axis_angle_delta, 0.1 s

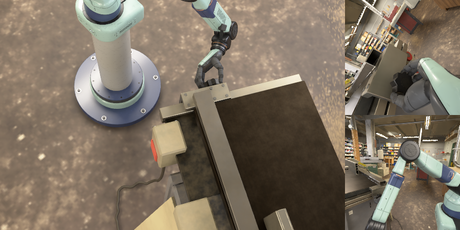R -55 543 817, 47 88 -1, 87 -46 -16, 49, tips 23 24 123, 21 89 125, 2 88 126, -13 77 122, -28 76 109. Camera 608 890 2295, -29 -23 -93, -72 69 6

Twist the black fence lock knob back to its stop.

position: -0.3 0.0 0.2; rotation: 0.63 0.66 0.41 2.4; gripper: 3.4; thumb: -0.3 3.8 -1.7; index: -0.1 -3.6 -0.7; middle: 0.2 -2.2 -0.4; ring: 0.1 -0.6 -0.1; little: 0.0 0.0 0.0
